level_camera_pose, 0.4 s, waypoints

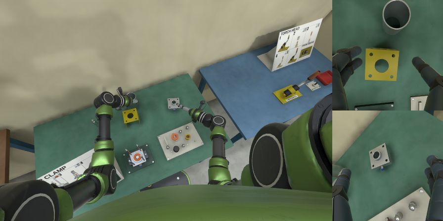R 143 854 447, -24 68 69, 91 41 -9, 126, tips 0 -75 146, 12 74 147, -12 74 147. L -233 833 455, -6 94 33, 96 -3 26, 88, tips 0 53 146, 12 -52 146, -12 -52 147. Base. Camera 1001, 0 89 45, 100 0 0
R536714362476568569591541491126t500500500i500500500m500500500 L442708364494594533596497526088t500500500i500500500m500500500 B500500500

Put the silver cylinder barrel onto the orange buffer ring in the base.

R536713362 L440716389491593536597500525088
